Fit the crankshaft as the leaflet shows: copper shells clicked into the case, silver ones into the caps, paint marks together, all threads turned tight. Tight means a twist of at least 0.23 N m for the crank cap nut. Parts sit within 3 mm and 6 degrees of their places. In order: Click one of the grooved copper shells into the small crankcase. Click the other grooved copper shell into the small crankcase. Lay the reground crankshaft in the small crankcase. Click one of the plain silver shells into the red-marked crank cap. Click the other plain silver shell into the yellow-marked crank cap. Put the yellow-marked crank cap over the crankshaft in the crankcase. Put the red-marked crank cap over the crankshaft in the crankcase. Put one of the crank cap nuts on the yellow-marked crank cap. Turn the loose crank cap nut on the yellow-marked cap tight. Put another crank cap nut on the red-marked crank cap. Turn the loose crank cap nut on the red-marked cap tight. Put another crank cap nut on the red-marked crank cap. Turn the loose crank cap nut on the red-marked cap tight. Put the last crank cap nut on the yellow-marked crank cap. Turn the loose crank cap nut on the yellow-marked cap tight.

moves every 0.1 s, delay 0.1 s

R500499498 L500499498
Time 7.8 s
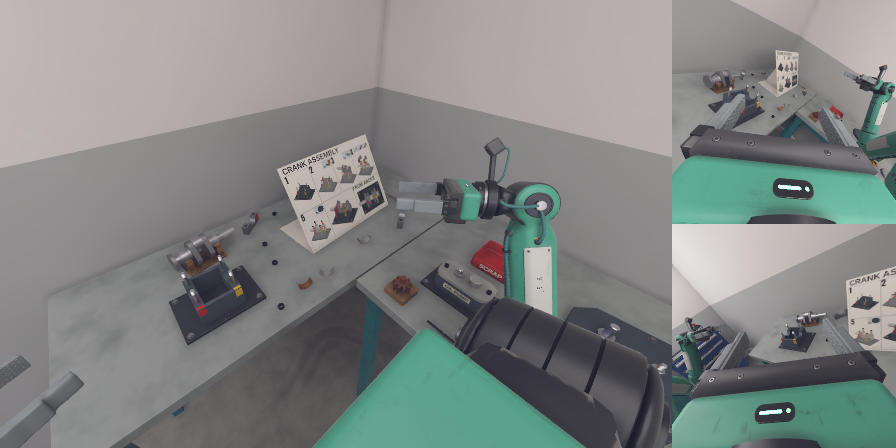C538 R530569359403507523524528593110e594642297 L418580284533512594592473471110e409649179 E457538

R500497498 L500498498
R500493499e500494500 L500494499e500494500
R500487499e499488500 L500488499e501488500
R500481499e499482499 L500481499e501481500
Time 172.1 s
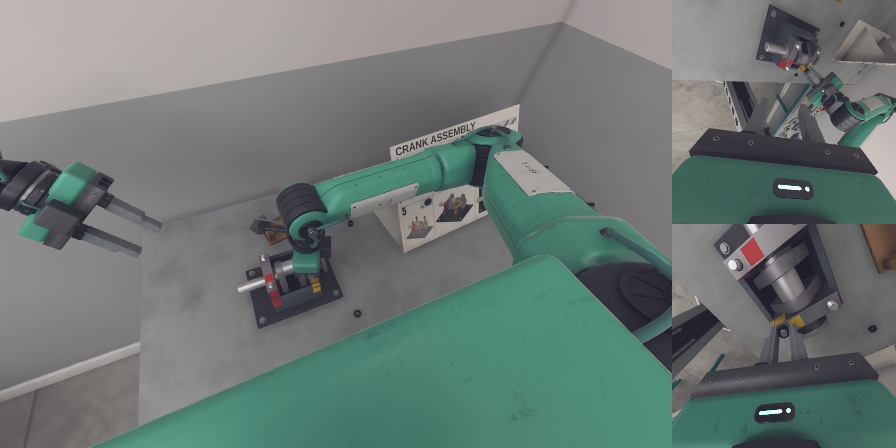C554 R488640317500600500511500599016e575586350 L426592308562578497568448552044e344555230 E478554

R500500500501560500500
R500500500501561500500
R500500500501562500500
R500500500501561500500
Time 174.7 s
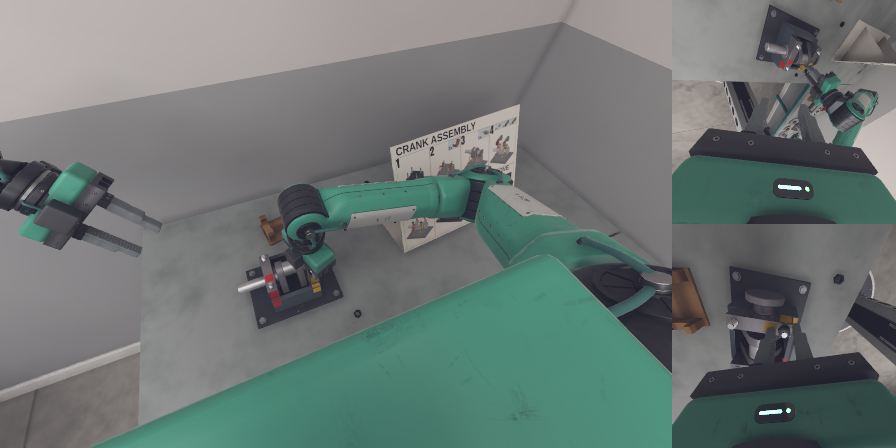C554 R488641317500600500568500427025e576602342 L426592308562578496568448552044e344555230 E478554

R501492499500458500500
R501493499500446500500
R501496499499443500500
R501499499500442499500
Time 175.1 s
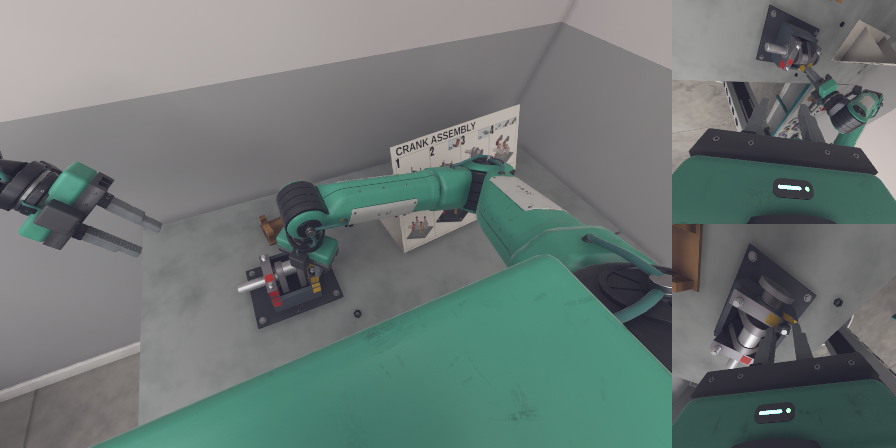C554 R488639317500600500595500470025e575597345 L426592308562578496568448552044e344555230 E478554

R501499499500442500500e499480509
R501499500500441500500
R501499500499442500500
R501499499500441500500
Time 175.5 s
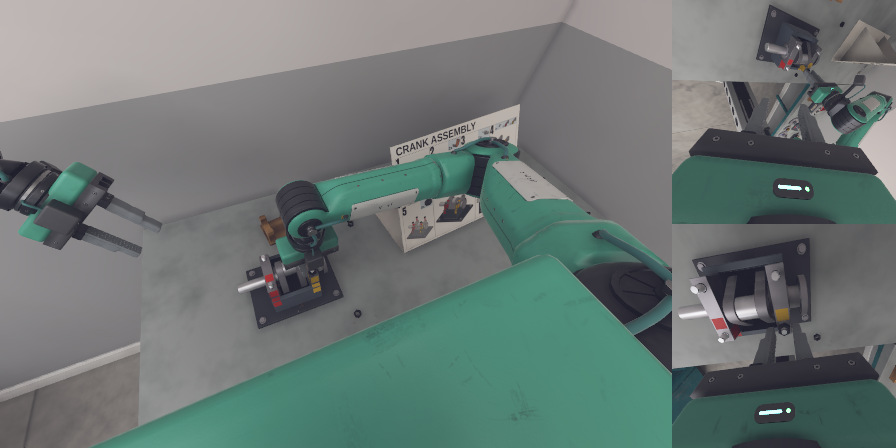C554 R488639317500600500587500550025e575589349 L426592308562578496568448552044e344555230 E478554

R501499499500442500500
R501499499500442500500
R501499500499442500500e498482506
R501499500500442500500
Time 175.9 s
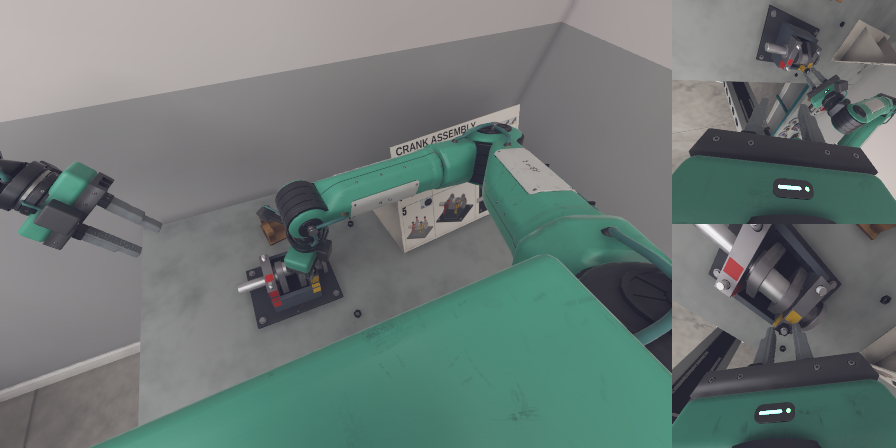C554 R488639317500600500520500598025e574583351 L426592308562578496568448552044e344555230 E478554

R501499500500441500500
R501499499500441500500
R501499499500441500500
R501499499500442500500e496482504
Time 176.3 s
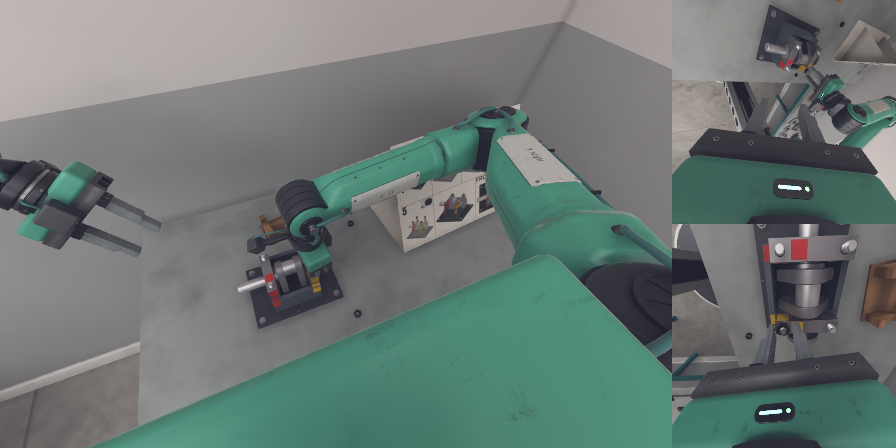C554 R488638317500600500441500581025e574576353 L426592308562578496568448552044e344555230 E478554

R501500499500441499500
R501503500500442499500
R501507499500445500500
R501505499500464500500
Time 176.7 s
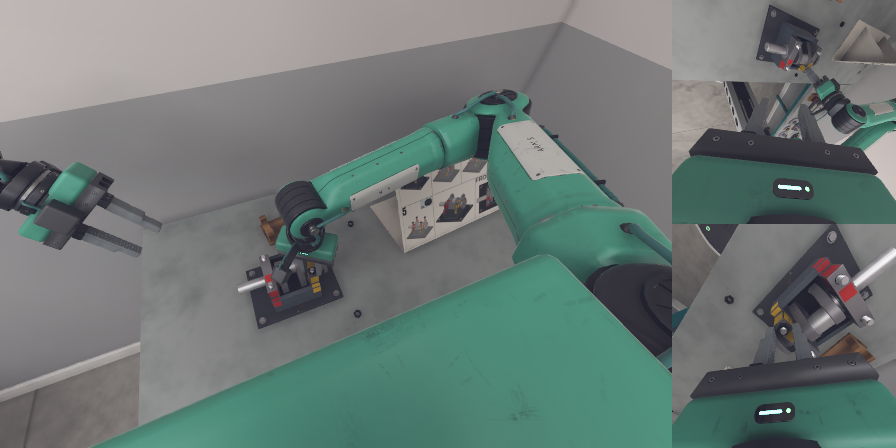C554 R488639317500600500401500510025e572570355 L426592308562578496568448552044e344555230 E478554

hold
hold
hold
R501499500500500500475
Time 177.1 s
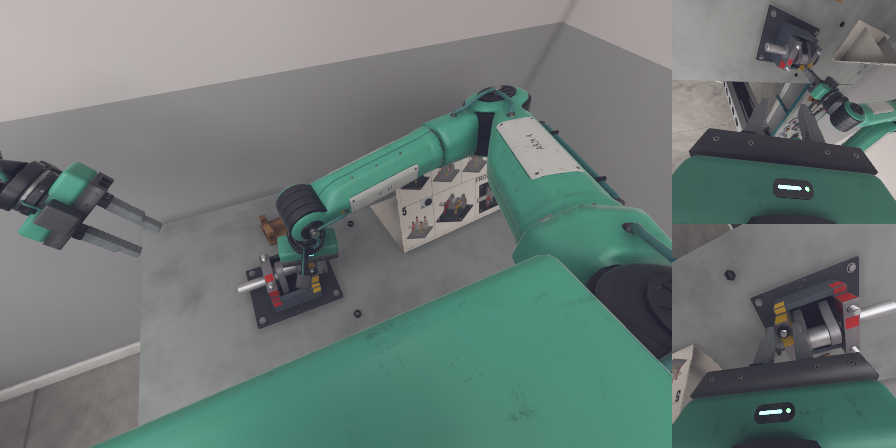C554 R488641317500600500402500479025e571569355 L426592308562578496568448552044e344555230 E478554

hold
hold
hold
R501499500500513501500
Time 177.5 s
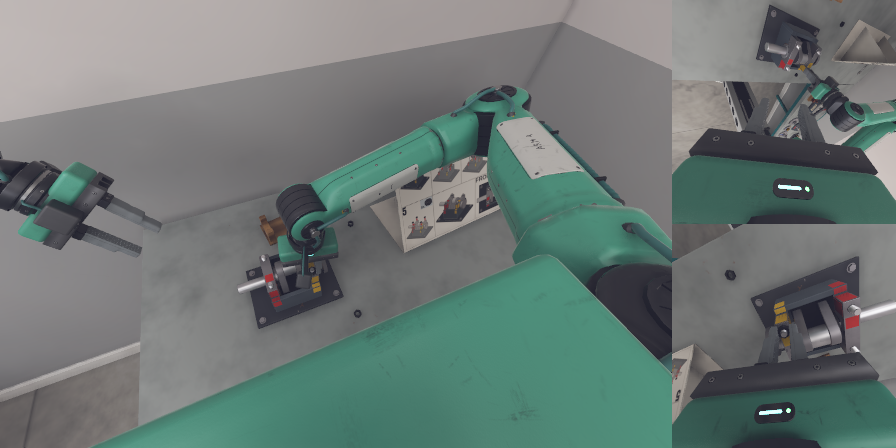C554 R488641317500600500402500478016e571569355 L426592308562578496568448552044e344555230 E478554

R501500500500535501500
R501500499500552501500
R501500499500558501500
R500500499500558501500e503512497
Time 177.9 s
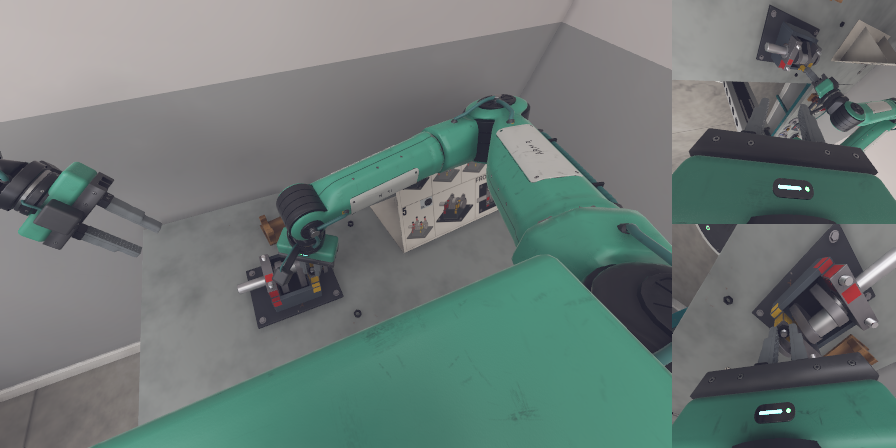C554 R488641317500600500405500530016e572572354 L426592308562578496568448552044e344555230 E478554

R500500499500558501500
R500500499501558501500
R500500499501559501500
R500500500501558501500
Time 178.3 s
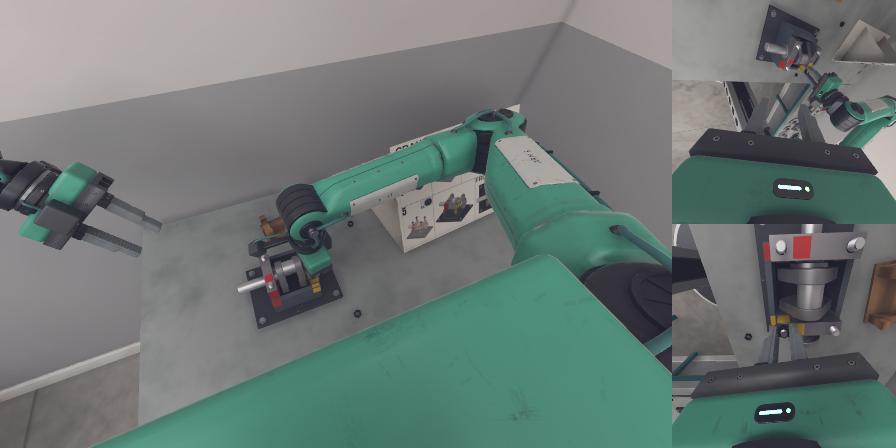C554 R488641317501600500458500591016e573578353 L426592308562578496568448552044e344555230 E478554

R500500500501559501500
R500500500501558501500
R500500500501558501500
R500500500501559501500
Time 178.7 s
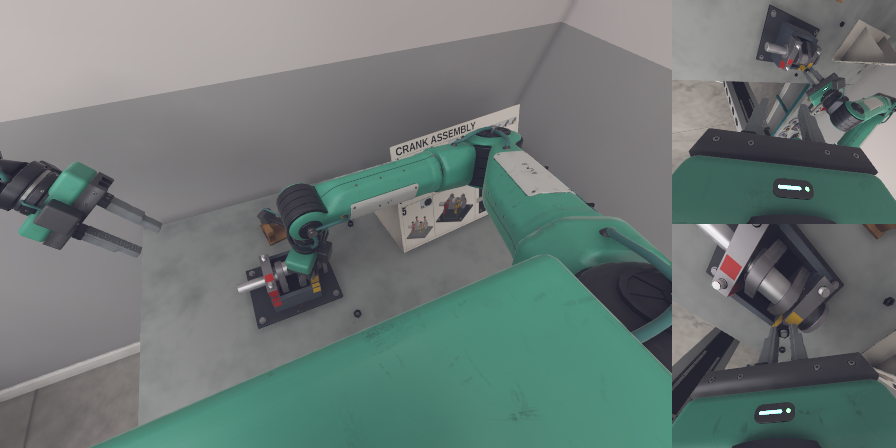C554 R488641317500600499539500592016e575585351 L426592308562578496568448552044e344555230 E478554

R500500500501558500500e501515494
R500500500501558500500
R500500500501558500500
R500500500501559500500
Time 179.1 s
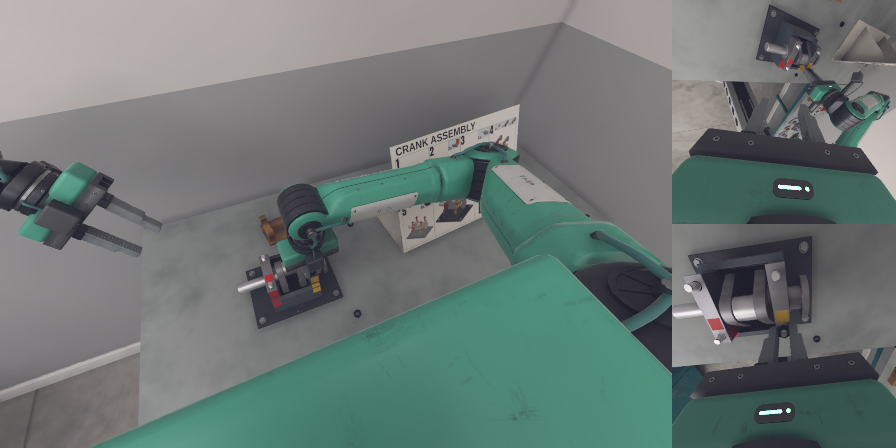C554 R488641317500600499594500533016e576592348 L426592308562578496568448552044e344555230 E478554

R500501500501559500500
R501501500501552500500
R501501500501541500500
R501501500501527500500
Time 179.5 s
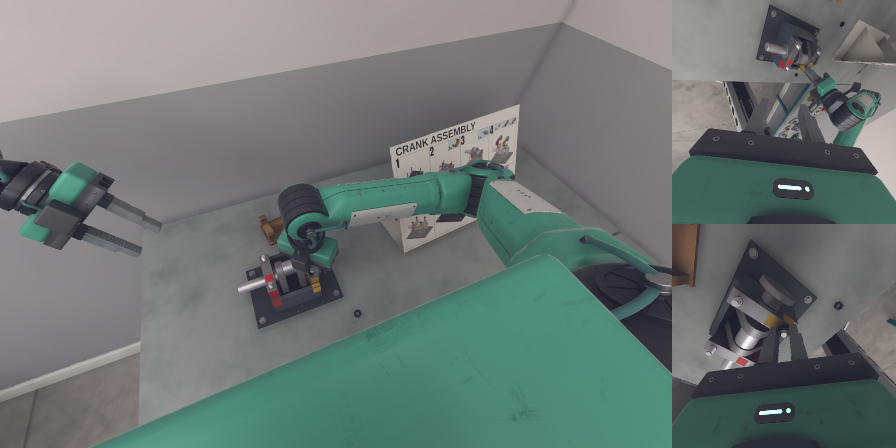C554 R488641317500600499591500458016e576600344 L426592308562578496568448552044e344555230 E478554

R501501499501513500500
hold
hold
R501499499500500500500
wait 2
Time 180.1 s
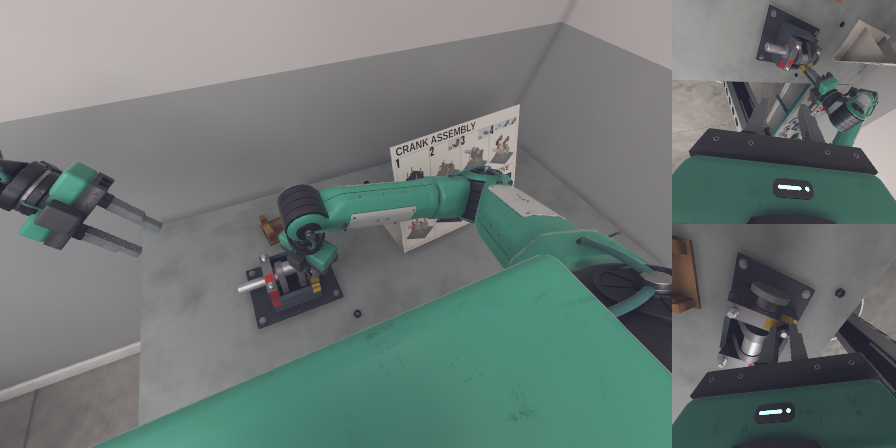C554 R488641317500600500583500444016e576603342 L426592308562578496568448552044e344555230 E478554

hold
R501500499500500500510 L501499499500500500484
R501500499500501500509 L503500499
R501497499 L510504498501501502500
R501492501500500500500 L520509498501501504500
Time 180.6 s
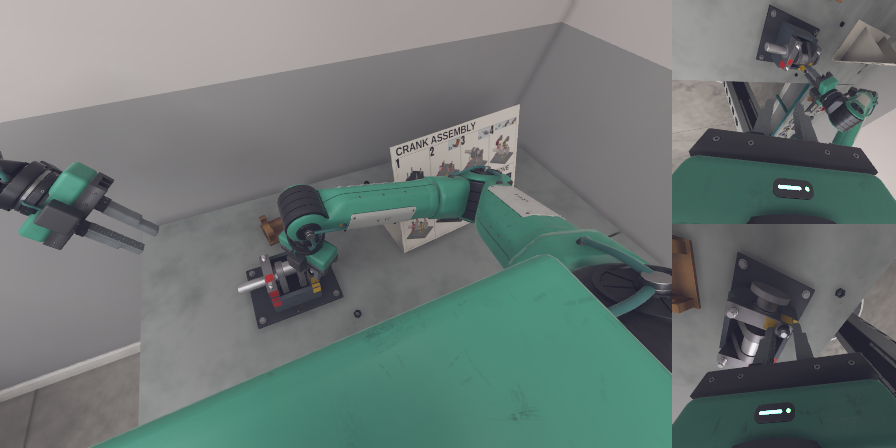C554 R488641317500600500583500444025e576603342 L426592308562578496568448552028e344556230 E478554

R504485505502497500500e500483509 L535517497501502507500
R507479512506493500500e504470515 L548525496501503509500
R513476524511486500500e512464515 L556532495502503511500
R519476535515479500500e522466510 L558535495502503512500
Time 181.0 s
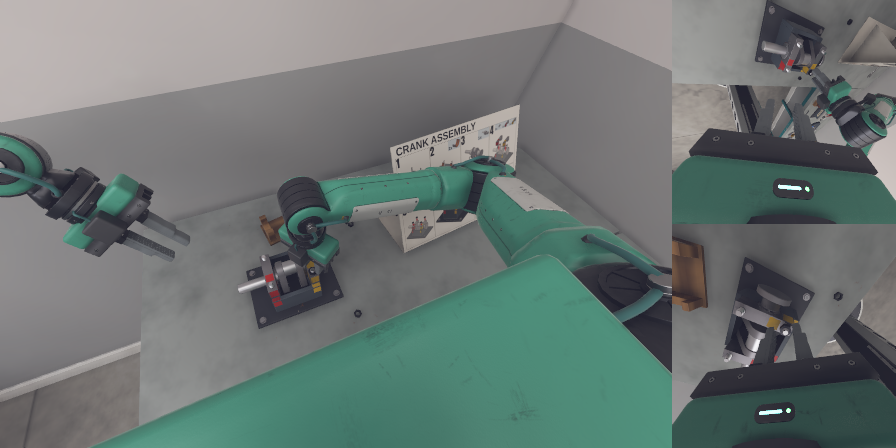C554 R489636319500600504585502447025e576597346 L439599307555583496574454549028e347556240 E478554

R523478544518475499500e532465506 L558537494502503512500
R525480548520473499500e540468500 L557538495502503511500
R525481550521472499500e546469494 L556539494503503511500
R524482550521471499500 L555539494502503512500
